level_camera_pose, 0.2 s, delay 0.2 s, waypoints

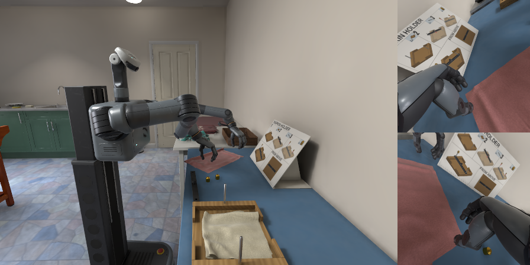R 51 426 1064, 0 100 0, 99 0 -16, 38, tips 17 20 124, 26 74 125, 6 74 124, -15 74 121. L 264 427 1280, 0 100 -1, -67 1 74, 38, tips 17 -20 123, 26 -74 124, 6 -74 124, -15 -74 121. Base. Camera 502, 0 25 97, 100 0 0
R513607516500600500599500484038t500500500i500500500m500500500r500500500 L566607570500600499433501574038t500500500i500500500m500500500r500500500 B500500500

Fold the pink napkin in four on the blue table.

R511610514500600500597500477038r500501500 L569610570500600500438500579038i500499500r500499500
